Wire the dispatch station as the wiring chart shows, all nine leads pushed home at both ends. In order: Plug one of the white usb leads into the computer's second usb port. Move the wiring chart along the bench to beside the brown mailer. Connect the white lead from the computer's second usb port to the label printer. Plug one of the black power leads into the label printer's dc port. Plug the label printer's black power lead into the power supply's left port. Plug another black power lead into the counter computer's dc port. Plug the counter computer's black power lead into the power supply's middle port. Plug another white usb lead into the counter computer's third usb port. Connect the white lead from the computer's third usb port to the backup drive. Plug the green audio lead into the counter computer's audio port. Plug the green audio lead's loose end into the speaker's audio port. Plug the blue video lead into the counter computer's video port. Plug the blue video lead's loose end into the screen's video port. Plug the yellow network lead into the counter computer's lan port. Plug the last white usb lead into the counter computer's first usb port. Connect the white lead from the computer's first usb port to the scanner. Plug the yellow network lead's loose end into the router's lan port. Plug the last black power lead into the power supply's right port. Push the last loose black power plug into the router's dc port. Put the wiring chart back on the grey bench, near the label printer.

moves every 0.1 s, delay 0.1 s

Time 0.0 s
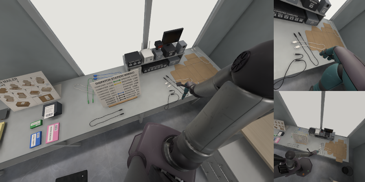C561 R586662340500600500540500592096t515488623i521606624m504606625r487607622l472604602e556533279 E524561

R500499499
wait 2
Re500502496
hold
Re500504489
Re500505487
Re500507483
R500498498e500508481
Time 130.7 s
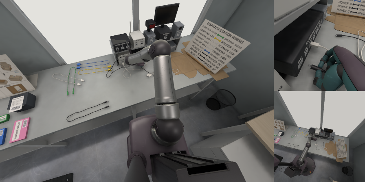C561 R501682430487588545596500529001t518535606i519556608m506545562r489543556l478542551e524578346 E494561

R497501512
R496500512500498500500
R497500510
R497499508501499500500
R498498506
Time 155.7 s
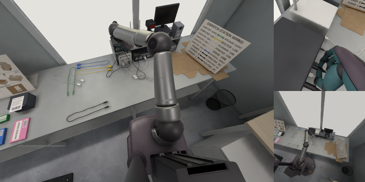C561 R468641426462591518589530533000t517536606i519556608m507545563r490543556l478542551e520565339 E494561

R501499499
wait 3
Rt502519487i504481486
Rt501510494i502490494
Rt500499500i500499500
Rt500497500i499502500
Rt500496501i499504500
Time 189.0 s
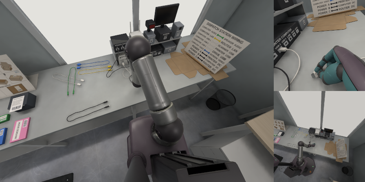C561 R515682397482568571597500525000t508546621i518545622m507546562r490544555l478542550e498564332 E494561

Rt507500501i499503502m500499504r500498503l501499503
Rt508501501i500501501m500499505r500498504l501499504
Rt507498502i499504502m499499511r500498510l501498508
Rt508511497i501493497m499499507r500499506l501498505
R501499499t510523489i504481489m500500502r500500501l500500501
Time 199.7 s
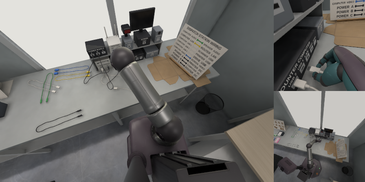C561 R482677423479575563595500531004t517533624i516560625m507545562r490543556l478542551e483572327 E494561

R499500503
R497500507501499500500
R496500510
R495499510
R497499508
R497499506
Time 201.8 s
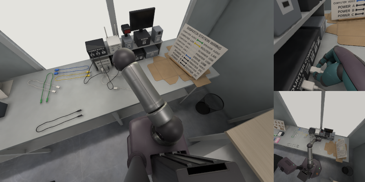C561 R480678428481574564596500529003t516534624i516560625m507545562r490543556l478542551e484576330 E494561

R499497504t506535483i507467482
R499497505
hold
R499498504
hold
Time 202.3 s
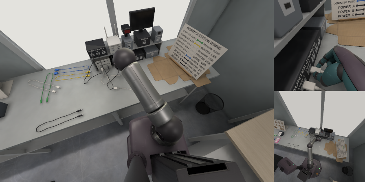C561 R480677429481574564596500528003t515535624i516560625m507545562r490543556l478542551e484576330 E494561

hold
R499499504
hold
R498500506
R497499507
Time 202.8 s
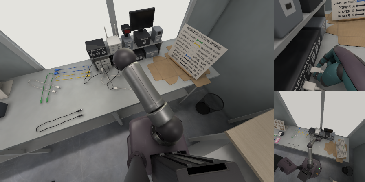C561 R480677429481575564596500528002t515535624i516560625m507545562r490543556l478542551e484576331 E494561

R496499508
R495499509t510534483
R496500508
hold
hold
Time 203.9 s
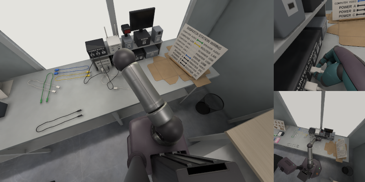C561 R480677430481574564596500529002t514535624i516560625m507545562r490543556l478542551e483576330 E494561

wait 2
Rt504527488i505474488
Rt501509497i501491497
Rt500499500i500501500
Rt500497500i500503500
Rt500496500i500505500
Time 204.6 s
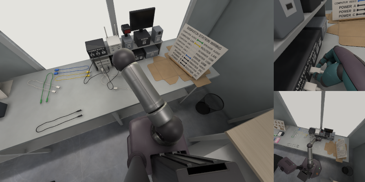C561 R480677429480574564596500529007t515531624i516561625m507545562r490543556l478542551e483576329 E494561

Rt500494500i500507500m500499505r500498504l500499504
Ri499504500m500499504l500499503
Rt500497500m500499507r500498507l501498506
R501498497t501500500m500498505r500499504l501499503
R504489489t500501500r500500504l500500503
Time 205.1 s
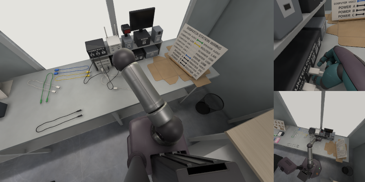C561 R480677429481574564596500529014t515526624i515567625m507543569r490541562l479539556e483576329 E494561

R507478477501498500500m500500502r500500502l500500502
R507470460501492500500m500500502r500500502
R504470446501485500500r500500502
R500478440500479500500m500501502l501500501e485460450
R496488441500475500500r500499501e484470453
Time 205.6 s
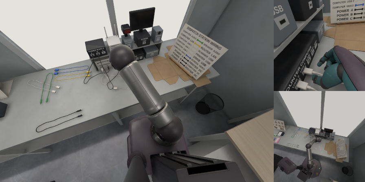C561 R482669418475573563593500537013t515527624i515567625m507542572r490541565l478539558e481562318 E494561

R494496443499473500500e499474469
R492502444498471500500m499501501e523472491
R489504444498469500500e539471505
R485504442499466500500
R482503440500463501500
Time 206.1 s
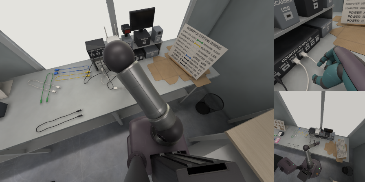C561 R478668394453575547571499571014t515527624i515567625m506543574r490540566l479539559e488552312 E494561

R480503437500461501500
R479503436500461501500
R479504436500461501500
R479504438500461501500
R479506444500462501500
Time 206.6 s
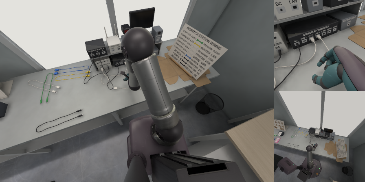C561 R470670372438575523533499594014t515527624i515567625m506543574r490540566l479539559e501548317 E494561

R479509453500464501500
R480512475500472501500e508512519
R483514496500481501500
R488510507
hold
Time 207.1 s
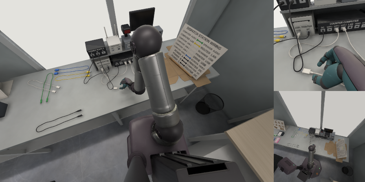C561 R462674359433574496495500600014t515527624i515567625m506543574r490540566l479539559e504551323 E494561

hold
hold
hold
R494505500
R486511500500501500500
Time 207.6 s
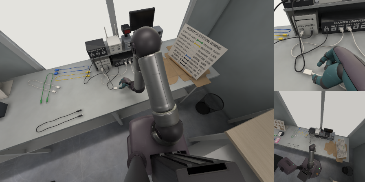C561 R461675360433574496493500600014t515527624i515567625m506543574r490540566l479539559e504552324 E494561

R479518500
R478521499
R482520499
R488517499
R494511499
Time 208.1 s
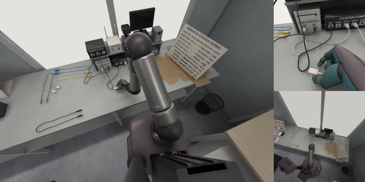C561 R454682360433574496494500600014t515527624i515567625m506543574r490540566l479539559e497559327 E494561

R497506499
hold
Rt500505500i500496500
hold
Rt499505500i500495500
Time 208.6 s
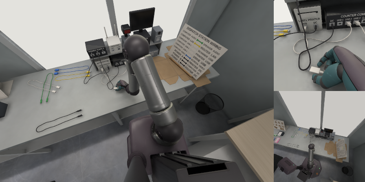C561 R453684360433574496494500600009t516530625i515565625m506543574r490540566l479539559e496561328 E494561

Rt499505500i500495500
Rt499505500i501495500
Rt499505500i501495500
Rt499504499i500496499
Rt499509497i501491497m500500498r500501498l500500499
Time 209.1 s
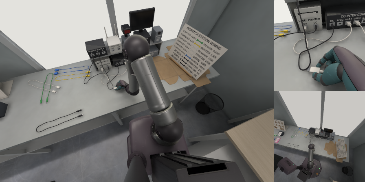C561 R452684360433574496494500600005t516533625i515561626m506543574r490540566l479539559e496561328 E494561

Rt500514494i502486494m500500497r500500497l500500497
Rt500515495
Rt500516495i502486496m500500497r500500497
Rt500511497i502491498m500500497r500500497l501501498
Rt500513496i502489497m500500497l501501498
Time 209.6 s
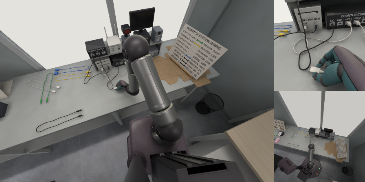C561 R453684360433574496494500600004t516533624i516560626m506544570r490540562l479540556e496561328 E494561

Rt500514496i502487496m500500497r500500497l500501498
Rt500510497i501491497m500500497l500500498
Rt499511497i501490497m500500497r500501497l500500498
Rt500513496i502488496m500500497l500501498
R503500500t500517494i502484494
R512499501t501525490i504477490m500501498r499501499
R523498502t501524491i504478491
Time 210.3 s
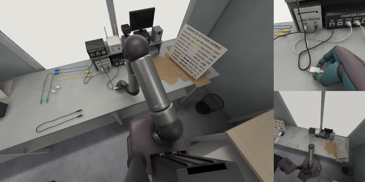C561 R453684360433574496494500600004t516533624i516560625m506544564r490541557l478541552e497561328 E494561

R532497503t502526489i505476489r500501499l500500499
R534497504t501523491i503478491m500500499r500501499
R526497503t501515495i501486495
Rt501512496i502489496r500501499
hold
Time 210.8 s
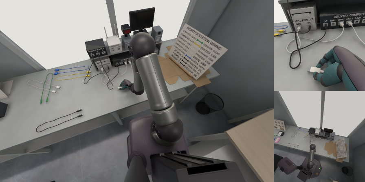C561 R463683362433574496494500600004t516534624i516561626m506545563r490542556l478542551e503560331 E494561

Ri502488496
hold
hold
R503485495e501487488
R506471492500501500500
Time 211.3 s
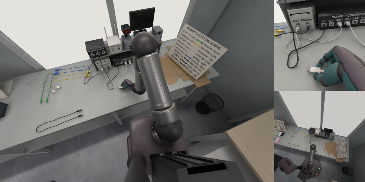C561 R464683362433574496494500600004t516534624i516561625m506545563r490543556l478542551e503559330 E494561

R518459496500506500500
R531456505500512500500
R545465521500519500500
R554477535500524500500
R558488545500526500500t502512497
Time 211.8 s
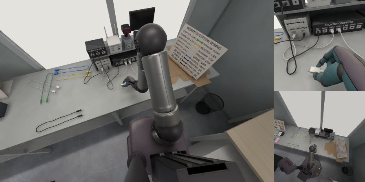C561 R473669364433574505507500600004t516534624i516561625m506545563r490543556l478542551e510546320 E494561

R559493550500528500500
R560496551500528500500e506501504
R559497552500529500500
R559498552500529499500t502515495i502485495
R559497553500529499500t502517494i503483494
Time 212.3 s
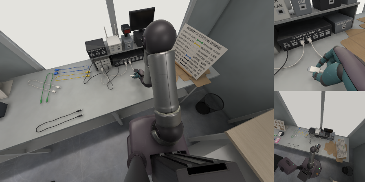C561 R497667386440574530545500589004t517534625i516561625m506545563r490543556l478542551e514547322 E494561

R559497553500529499500t502520493i503480493
R559497553500529500500t501522491i503478491
R558497553500529500500t502524490i504476490
R557497554501529500500t502525489i505475489
R557498554500529499500t502525490
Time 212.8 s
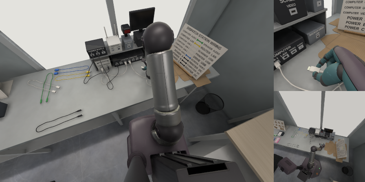C561 R518667406454575548572500569003t517535624i515560625m506545562r490543556l478542551e512551326 E494561

R557499555500528499500e466533518
R554502557500528499500e457545521
R549506558500526500500e449560523
R534515559501521500500e446575524
R518524557501515500500e449586523
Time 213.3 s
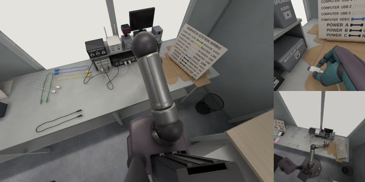C561 R540668428474575561592501539003t518535624i515560625m506545562r490543556l478542551e498567334 E494561

R502527550501509499500e457584518
R494525540e469573513
R492517526
hold
Rt500518494i504481493
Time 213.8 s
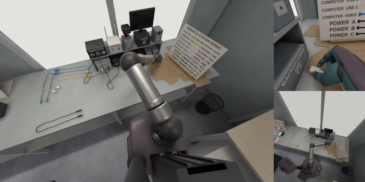C561 R541677444481575563596500529003t518535624i515560625m506545562r490543556l478542551e487591339 E494561

Rt499511497i502488496
hold
hold
hold
hold
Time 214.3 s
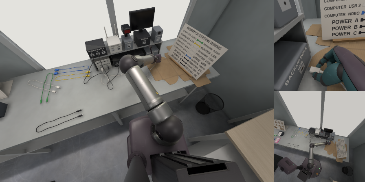C561 R541677445481575564596500529004t516533625i516560625m506545562r490543556l478542551e487592339 E494561

hold
R501499499
Re504496501
hold
hold
hold
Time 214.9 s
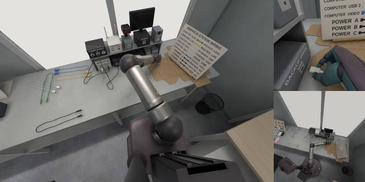C561 R541677445481575564596500529004t516533625i516560625m506545562r490543556l478542551e487591339 E494561

hold
Re505497502
hold
hold
hold
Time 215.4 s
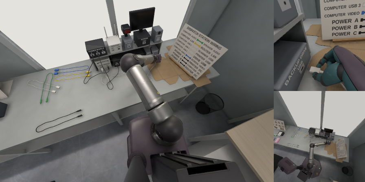C561 R541677445481575564596500529004t516533625i516560625m506545562r490543556l478542551e488590339 E494561

Re505496502
hold
hold
hold
hold
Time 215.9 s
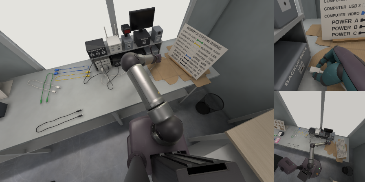C561 R541677445481575564596500529004t516533625i516560625m506545562r490543556l478542551e489589339 E494561

hold
hold
hold
R499499503501498501500
R497499506501497501500
R496500509502497501500
